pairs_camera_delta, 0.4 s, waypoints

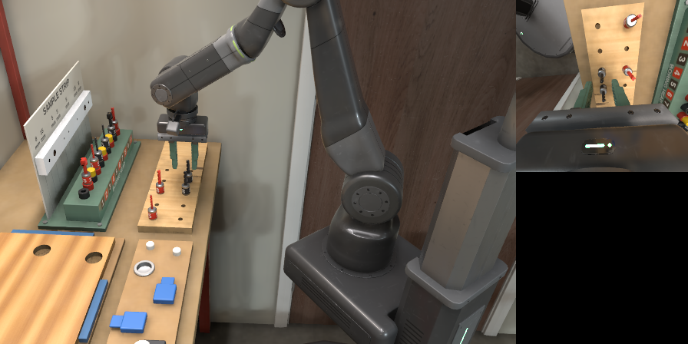R -176 -21 1176, -5 82 56, -100 -5 -2, 36. Camera 1615, 5 -82 -56

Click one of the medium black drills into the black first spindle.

position x=-4 y=+58 z=+40 rotation rx=+0.0 ry=+0.1 rz=-0.1
